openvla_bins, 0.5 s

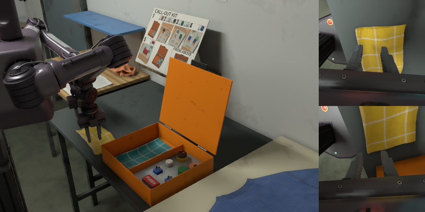R -277 136 1510, 6 89 45, 91 -24 35, 34. L -362 59 1676, 5 89 45, 91 -23 34, 34. Base. Camera 1646, -6 -89 -45

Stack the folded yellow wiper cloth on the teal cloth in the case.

127 149 142 126 110 119 80 113 153 136 127 109 119 79 128 128 128
